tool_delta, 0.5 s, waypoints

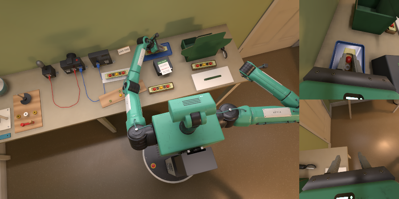R 672 1274 585, 54 82 19, 33 0 -95, 57. L 72 1421 894, 69 70 17, 25 -1 -97, 20. Base. Camera 1461, -2 95 31, 100 2 0

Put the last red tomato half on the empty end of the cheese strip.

R500500500 L500500500501500501512 B500500500
